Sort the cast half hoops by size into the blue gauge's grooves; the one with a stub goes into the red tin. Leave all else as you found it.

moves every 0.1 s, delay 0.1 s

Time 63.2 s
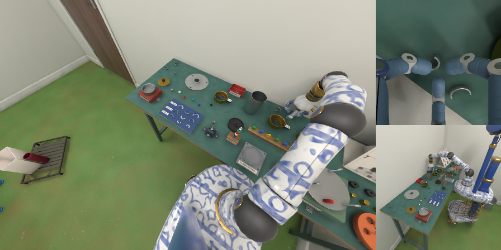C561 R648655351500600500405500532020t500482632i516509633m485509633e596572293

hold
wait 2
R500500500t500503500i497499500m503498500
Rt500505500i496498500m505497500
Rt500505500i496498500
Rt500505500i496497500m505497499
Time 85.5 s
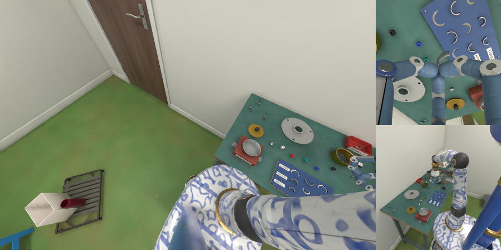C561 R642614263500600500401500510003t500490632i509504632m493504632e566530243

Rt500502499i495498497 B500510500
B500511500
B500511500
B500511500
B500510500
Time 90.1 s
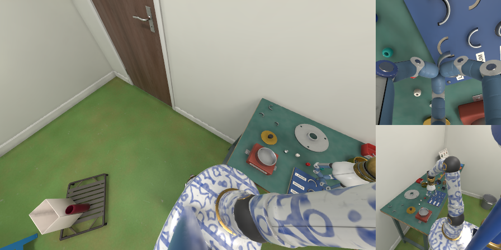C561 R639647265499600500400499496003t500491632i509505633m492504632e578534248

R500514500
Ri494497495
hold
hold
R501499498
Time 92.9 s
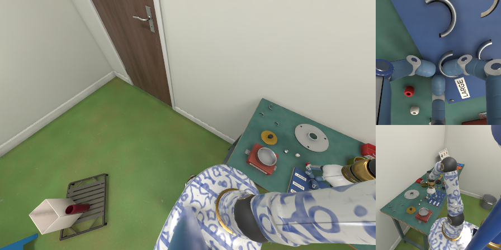C561 R640653264500600500400500496013t500486632i513508633m488507632e582536249

Rm499501500
hold
R500499500
R500496500
R500492501
R499484503500502500500
R499478506500507500500
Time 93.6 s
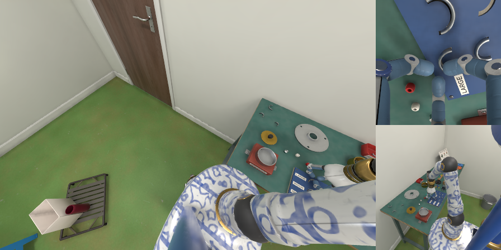C561 R640649265500600500400500497014t500485632i513508633m487508632e579534248

R498479515500520500500
R496484526500532500500
R495490531500536500500
R495494530500538500500
R495497531501539500500
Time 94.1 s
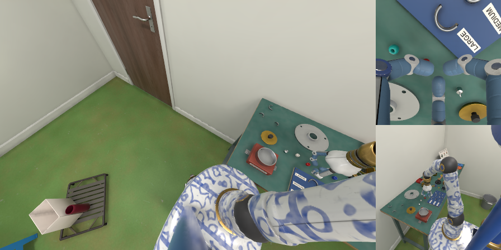C561 R638642276500600499410500544014t500485632i513508633m487508632e575533251

R495499531501539500500
R495501531500538500500
R495502531500539501500
R495502531501539500500
R495501531501538500500
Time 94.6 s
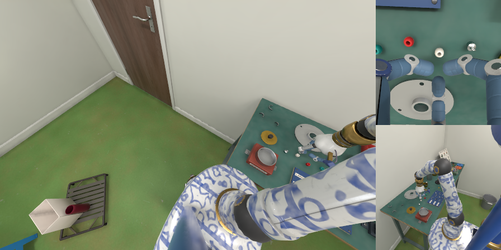C561 R635642295500600500469500595014t500485632i513508633m487508632e575536261

R495501532500538500500
R495502531500539500500
R495502531501539500500
R495501531501539500500e495509523
R495501531500539500500
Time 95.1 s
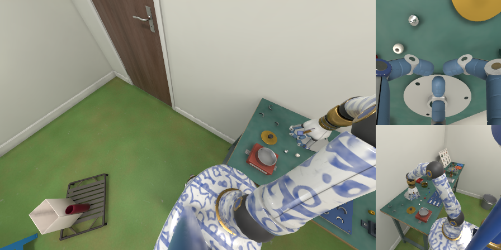C561 R633643310500600500534500594014t500485632i513508633m487508632e575539270

R494502531500538500500
R495502530501538500500
R495502530501539500500
R495501530500539500500
R495501529500537500500
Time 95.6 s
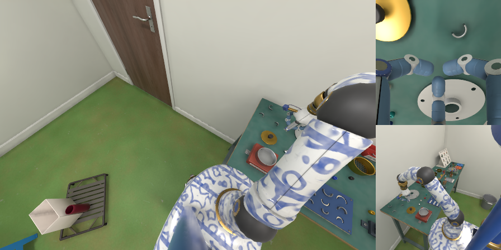C561 R630644327500600500588500547014t500485632i513508633m487508632e572545282

R496501525500531500500
R498501518501522500500
R499501509501512500500
R499500503
hold
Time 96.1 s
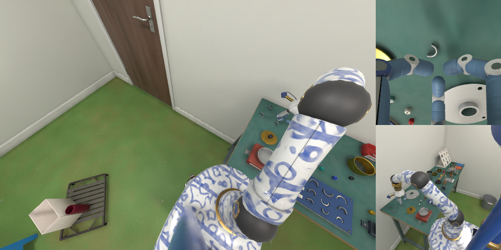C561 R629644337500600500600500506014t500485632i513508633m487508632e570551290

hold
R500508499500499500500t500497500i503501500m498501500
R499517499
R499521499500499500500i502501500
R499520499
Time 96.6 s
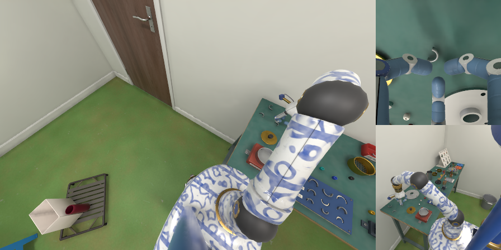C561 R629650337500600500600500507019t500482632i515508633m485509632e571552292

R500516499
R500512500
R500506500
hold
hold
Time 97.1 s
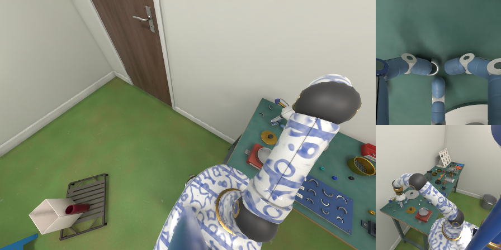C561 R629656337500600500600500507019t500482632i515509633m485509632e572554293

hold
Rt500505500i496498500m504498500
hold
Ri495498500m504497500
Rt500504500i495497500m504497500
Rt500504501i496497500m504497500
Ri496497500m504498500
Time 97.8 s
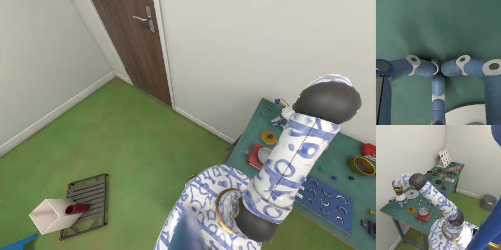C561 R629656337500600500600500507009t500487632i511506633m489506633e572554293

Rt500504500i495497500m504498500
Rt500501499i499499499m501500499
Rt500502498i496498497m503498497
Rt500503497i495497495m504497496
R500494500t500504498
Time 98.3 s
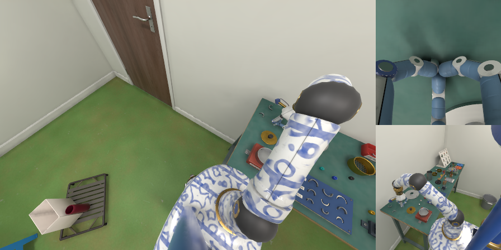C561 R629656337500600500600500507003t500490633i508505633m492505633e572554293

R500483500t500504497
R500475500i496496497
R500474500
R501479500
hold
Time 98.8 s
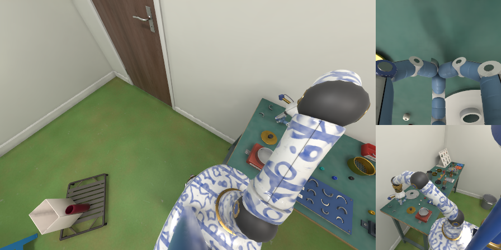C561 R629646337500600500600500507002t500490633i507505633m493505632e570551290

R500498500
hold
hold
R502499489500497500500
R505499475500495500500i497496497m502496498
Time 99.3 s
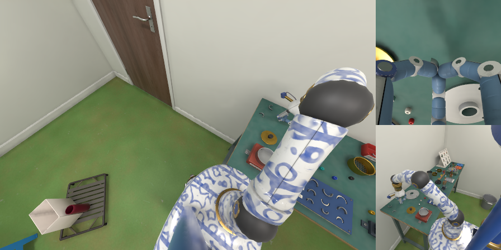C561 R629644336500600500600500508002t500490633i507505633m493505632e570550289

R509498460500493500500
R511498449500490500500
R512498442500489500500
R513498441499489500500
R513498439499489500500
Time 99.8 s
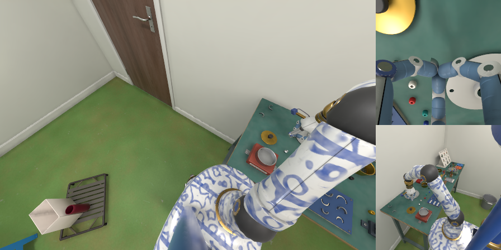C561 R634643311500600501597500525002t500489633i507505633m493505632e571542277

R513497440499489500500
R513497441499489500500
R513498440499489500500
R513498440499489500500e504495481
R513497441500489500500e505496483
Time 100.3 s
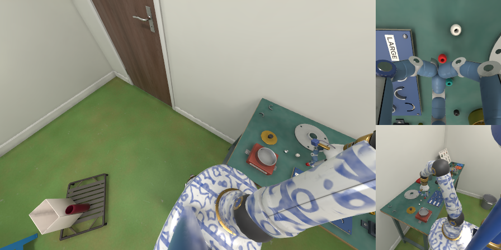C561 R640642278500600500590500544002t500489633i507505633m493505632e573536262

R513498440500488500500t500505497i498495497m501496499
R514498440499488500500
R513500440499489500500
R513503441499489500500
R512509447499490499500
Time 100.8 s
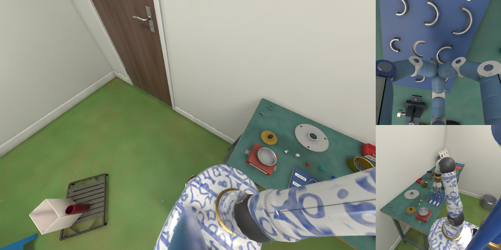C561 R647642245500600501578500563002t500489633i507504633m493504632e578535252

R510516457499492499500
R505519475499495500500
R502519491
R500512499
hold
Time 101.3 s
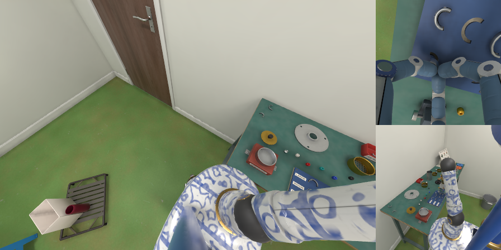C561 R650651229499600500571500570002t500489633i507504633m493504632e587539248

hold
hold
R501502499
R501504498
R501505499
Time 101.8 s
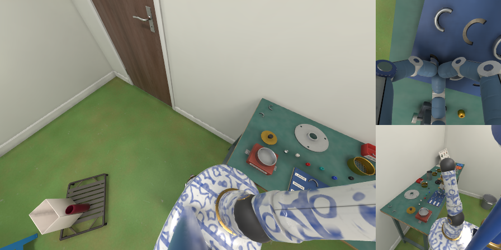C561 R650651229500600500571500570002t500489633i507504633m493504632e588539248

R500505500
R500504500
R500502500
hold
R501500501
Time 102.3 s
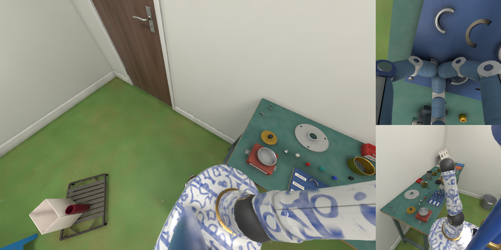C561 R650653229500600500571500570002t500489633i507504633m493504632e590540248

hold
hold
hold
Rt500503498i499498499m501498499
Rt500501500i500501500m501500500
Rt500499500i501501500m499501500
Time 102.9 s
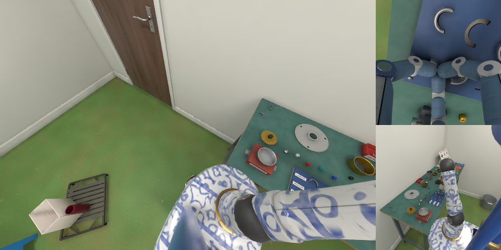C561 R650653229500600500571500570002t500489633i507504633m493504632e590540248

Rt500498500i502501500m498501500
Rt500497500i502501500m497501500
Rt500497500i503501500m497502500
Rt500495500i505503500m495503500
Rt500496499i504502500
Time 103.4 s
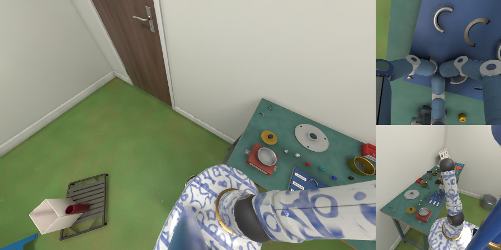C561 R651653229500600500571500570008t500486633i510506633m490506632e590540248

hold
Rt500501500
Rt500502500
hold
R500498500
R500495500
R499488502500499500500
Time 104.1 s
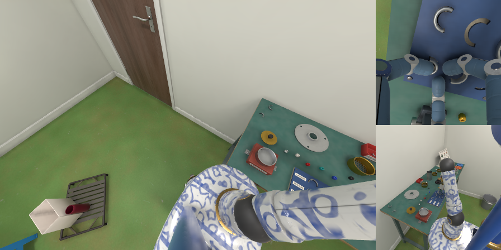C561 R651653229500600500571500570015t500485633i513507633m487508632e589540248

R498478506500497500500
R496475518500492500500
R493478537500485500500
R490484552500480500500
R488490558500477500500
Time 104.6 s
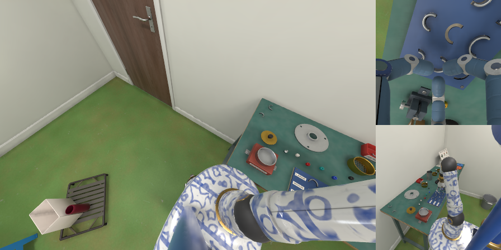C561 R648642241500600500558500581015t500485632i513507633m487508632e579535250

R488495559500476500500
R488498561501476501500
R488499560501476501500
R488499560500476500500
R488499561500476500500
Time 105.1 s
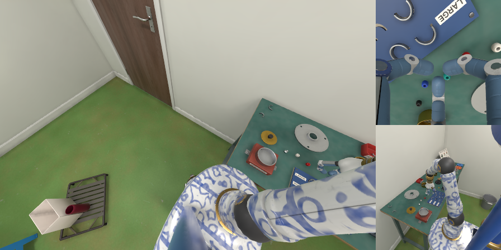C561 R643640270500600500521500598015t500485632i513507633m487508632e575534255

R488500561501476500500
R488500560501476500500
R488499560501476500500
R488499561501476500500
R488499561501476500500
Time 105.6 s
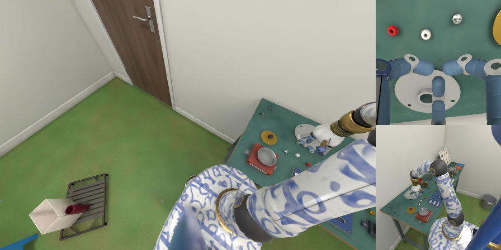C561 R636640307500600499471501596015t500485632i513507633m487508632e577539268

R488499560501476500500e504516528
R488500559501476500500
R488500561501476500500
R488499560501476500500
R489499558501477500500
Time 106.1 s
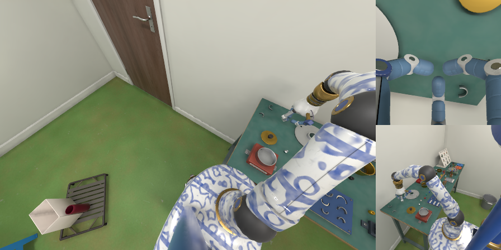C561 R631639338500600499434500576015t500485632i513507633m487508632e580548281

R489500557501478500500
R491500547501481500500
R494500535501486500500
R497500520501492500500
R499500507
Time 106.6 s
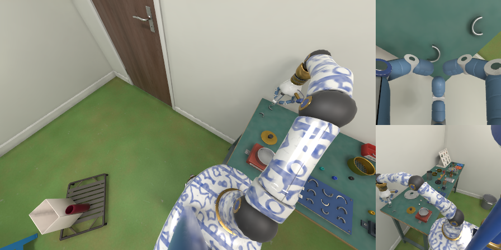C561 R625639366500600499410500545015t500485632i513507633m487508632e583566298

R500499501
hold
hold
hold
R499511500500494500500t500497500i503502500m498501500
R499524501500489500500
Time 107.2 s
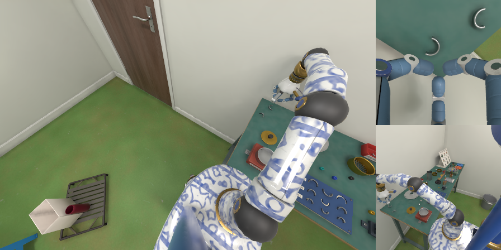C561 R625639367500600500410500544015t500485632i513507633m487508632e584566298

R499531502500491500500t500498500i502501500
R499531501501495500500
R499525500
R500515500500499499500
R500507500
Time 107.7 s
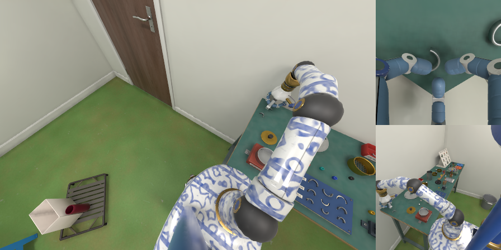C561 R625654368499600500405499532020t500482633i515509633m485509633e585570299

R500502500500500500500
hold
hold
Rt500505500i495497500m504497500
hold
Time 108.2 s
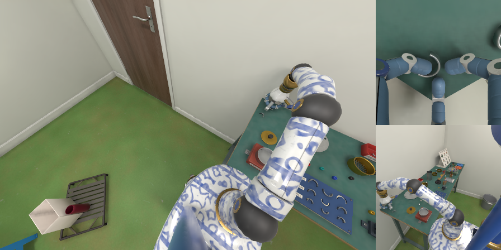C561 R625656368500600500405500531019t500482633i515509633m485509633e585571300

Rt500505500m504498500
Rt500504500i495497500m505498500
Rt500504500i495497500m504498500
Rt500504500i495497500m504497500
Rt500505500i495497499m504497500
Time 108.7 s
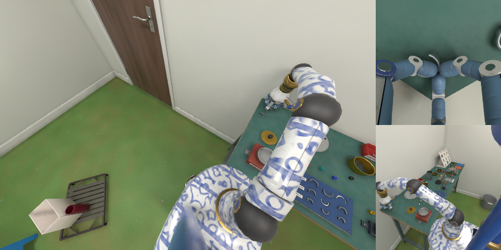C561 R625656368500600500405500531004t500490633i508505633m491505633e585571300

Rt500500499i498499498m501499499
Rt500502498i496497496m503498497
Rt500503496i494496494m504497495
R500494499t500504497i495496496
R500483500m504497497
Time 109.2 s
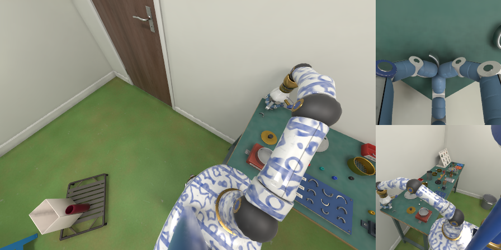C561 R625655368500600500405500531002t500490633i506505633m493505632e585571300

R500476500t500504498i496496497
R500474500m503497498
R500479500
R500490500
R500498500
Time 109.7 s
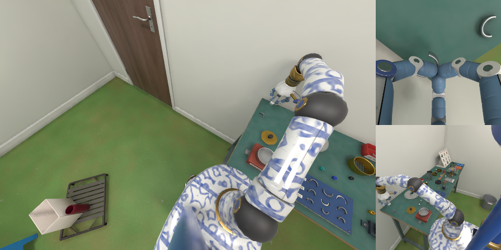C561 R625644368500600500405500531002t500490633i506504633m493505632e584567298

hold
hold
R503500490500504500500
R507499479500510500500
R512498465500516500500i497495497m504497497
R515498455500520500500
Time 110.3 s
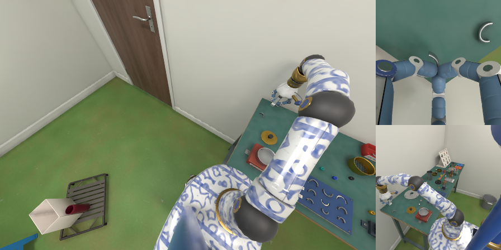C561 R626644363500600500407500538002t500490633i506504633m493505632e584564295

R516498449500522500500
R518498446499524500500
R519498445499525501500e495478476
R519498445499525501500e495481477
R518498445499525500500
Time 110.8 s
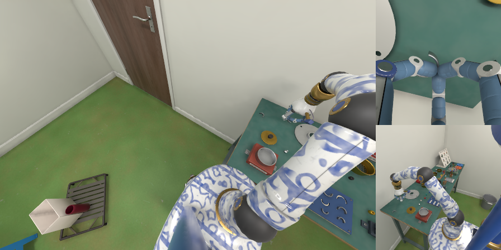C561 R635643336500600501432500573001t500490633i506504633m493504632e583549281

R518498445499525500500
R518498446499524500500
R518498445499525500500t500505496i498495497
R518498446500525500500
R518498446500524500500
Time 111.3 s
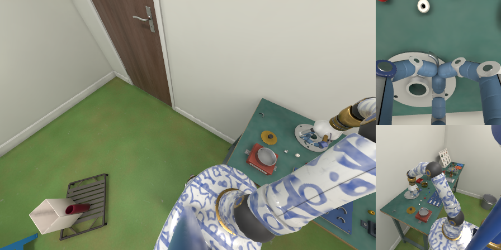C561 R644642305500600500473500596001t500490633i506504633m493504632e582542269

R518498446499524501500
R519498445499525501500
R519498446499525500500
R518499446499524500500
R518501446499524500500
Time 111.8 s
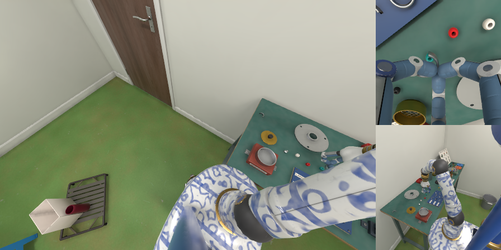C561 R655641272500600500525500597001t500489633i506504633m493504632e585540258

R518505447500524500500
R515510453500521500500
R512515464499516500500
R507518480499510499500
R502518494
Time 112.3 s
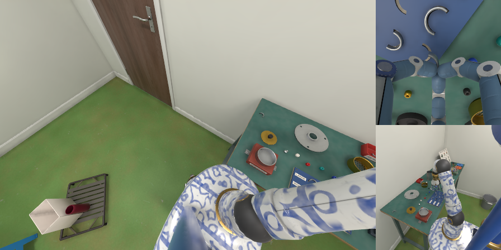C561 R662646249499600500557500582001t500489633i506504633m493504632e592542254

R500510499
R500503500
Ri498496498m503497497
hold
R500500500
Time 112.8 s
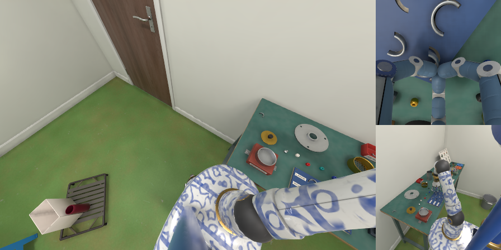C561 R663651247500600500560500580001t500490633i506504633m493504632e594544254

R500503500500499500500
R500506501500498500500
R500506501
R499505500
R500503500
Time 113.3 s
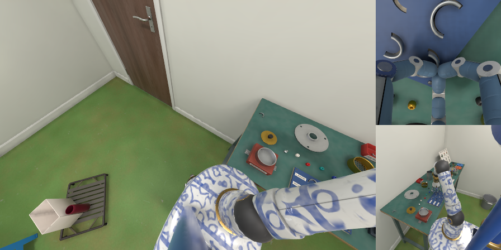C561 R663653247500600500558500581001t500490633i506504633m493504632e595545254

R500502500
hold
R501500501e501502504
hold
hold
